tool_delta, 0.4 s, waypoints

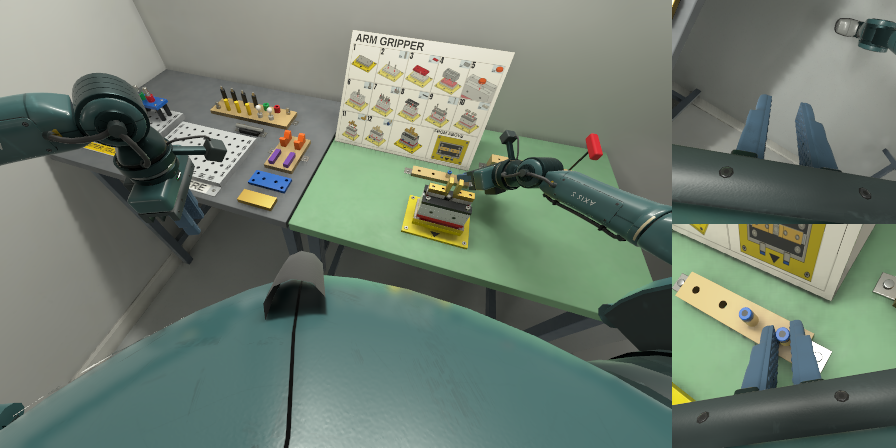R 359 530 533, -26 71 66, 93 1 36, 13. L -249 378 272, 0 100 0, 11 0 -99, 24. Base. Head -6 55. Camera 560, 0 82 57, 100 0 0

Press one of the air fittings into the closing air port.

R501500500500500500487 E500500
